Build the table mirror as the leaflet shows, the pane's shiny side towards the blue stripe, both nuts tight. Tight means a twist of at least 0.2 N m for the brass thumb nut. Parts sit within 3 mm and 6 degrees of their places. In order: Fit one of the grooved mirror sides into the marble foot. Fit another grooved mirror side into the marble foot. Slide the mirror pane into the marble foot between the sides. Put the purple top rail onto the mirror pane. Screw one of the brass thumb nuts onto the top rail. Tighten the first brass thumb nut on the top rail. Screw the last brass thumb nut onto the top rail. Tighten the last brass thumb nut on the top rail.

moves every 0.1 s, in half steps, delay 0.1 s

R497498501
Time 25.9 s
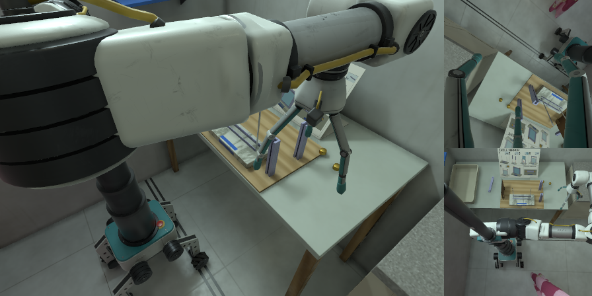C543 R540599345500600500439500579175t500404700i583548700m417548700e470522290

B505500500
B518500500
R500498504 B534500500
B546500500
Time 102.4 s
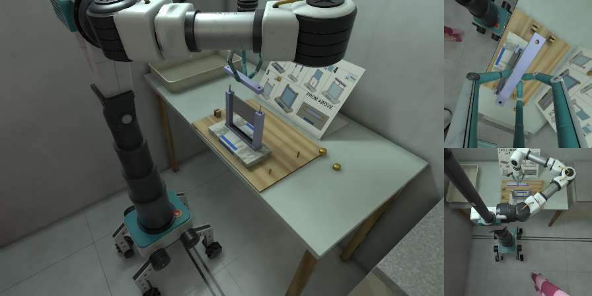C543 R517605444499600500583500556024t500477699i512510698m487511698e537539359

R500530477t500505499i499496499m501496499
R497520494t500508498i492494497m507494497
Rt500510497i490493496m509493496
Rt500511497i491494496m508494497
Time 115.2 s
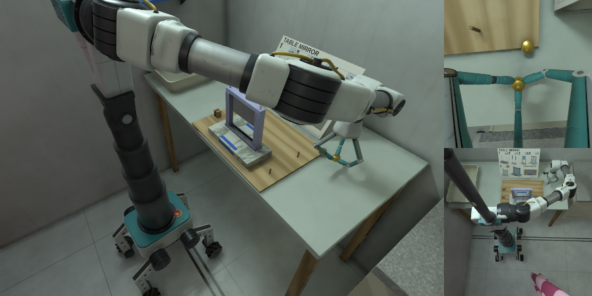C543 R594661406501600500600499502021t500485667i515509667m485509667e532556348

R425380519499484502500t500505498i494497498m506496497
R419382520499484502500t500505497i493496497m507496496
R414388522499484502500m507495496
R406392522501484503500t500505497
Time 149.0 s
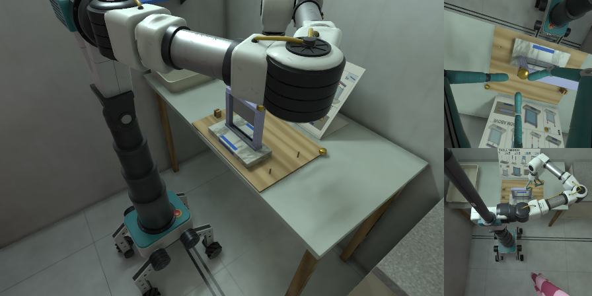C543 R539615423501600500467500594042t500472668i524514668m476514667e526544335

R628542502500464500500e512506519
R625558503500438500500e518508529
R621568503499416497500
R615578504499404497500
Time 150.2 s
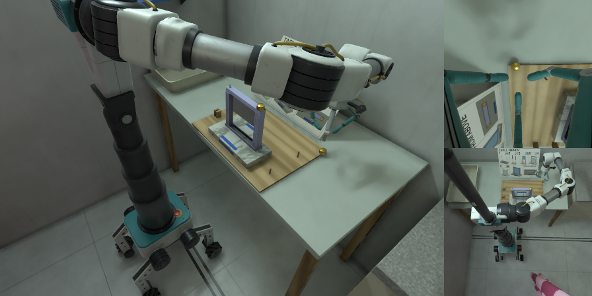C543 R591657424499600500402499482042t500472668i524514668m476514667e536558359

R500536500
R497514501
hold
R497498501500500500500
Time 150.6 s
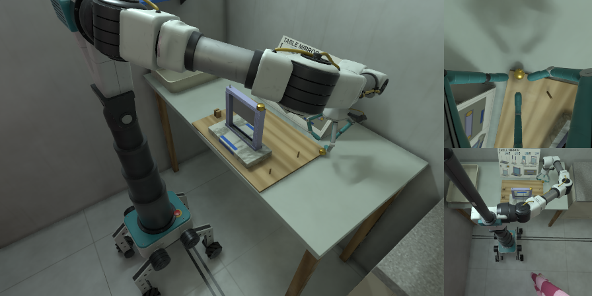C543 R592664424501600500405501469042t500472668i524514668m476514667e536561360

hold
R496496500
hold
hold
hold
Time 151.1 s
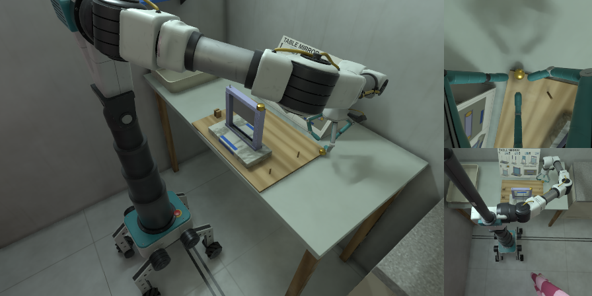C543 R592664424501600500405501469042t500472668i524514668m476514667e536561360

R496498500
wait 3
R497516498
R496534495t500503500i498498500m502498500
R496552495502502501500t500505500i496497500m504497500
R498554496502502501500t500505500i496497500
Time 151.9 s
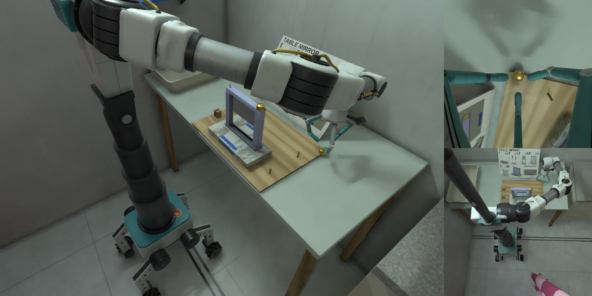C543 R591668423500600500405500469039t500474668i523513668m477513667e536563361

R497540498t500505500i495497500m504498500
R497522501t500505500i495498500m504498500
Rt500505500i495498500m504498500
Rt500505500i496497500m504498500
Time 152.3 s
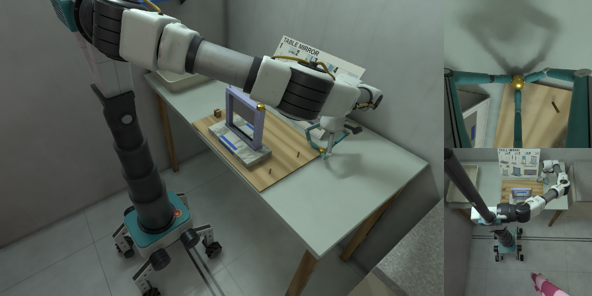C543 R592675423500600501405500470025t500482668i516510668m483510667e536566363

Rt500500499i500499500m504498500
Rm504498500
Rt500503498i497498498m502499499
R496494500500498500500t500507498i493496497m503498498
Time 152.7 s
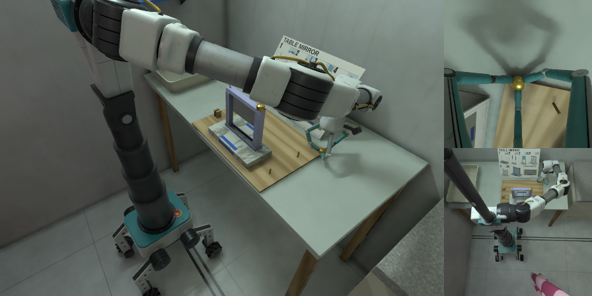C543 R592675423500600501405500470022t500482667i516509668m486508668e536566363

R493478500500492500500i492496497e504486500
R486458504500480500500m504498497e502480489
R476428509500454500500e500464477
R461406515500430500500i494495496m505497497
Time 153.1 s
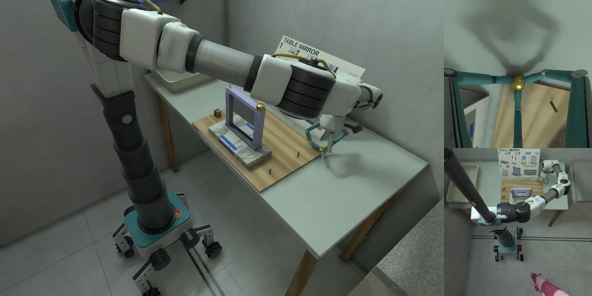C543 R590670424500600501409500459020t500484667i514509668m486508667e536562360

R450390519500410500500
R440384523500400500500
R432382526500394500500t500505497i493495496m506497497
R427384527500394500500t500506497i492494496m507497497
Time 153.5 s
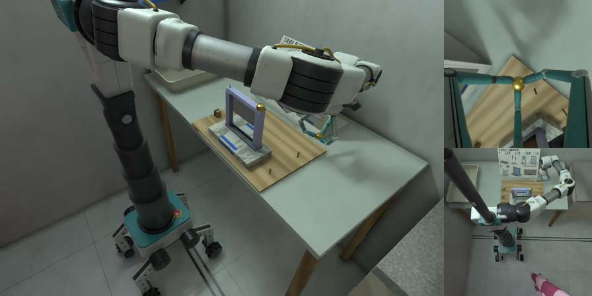C543 R581651427500600501445501416020t500484667i514509668m486508667e535554354

R420388530497394501500m507497496
R415392532497394501500
R407400537499392502500
R405404537499394502500e500468496
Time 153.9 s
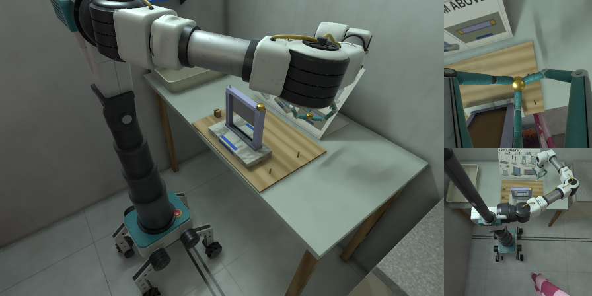C543 R569635432501600500498500400020t500484667i515509668m486508667e534548350

R399412539499394502500
R394420540499394502500
R387428544499392502500
R383438546499392502500
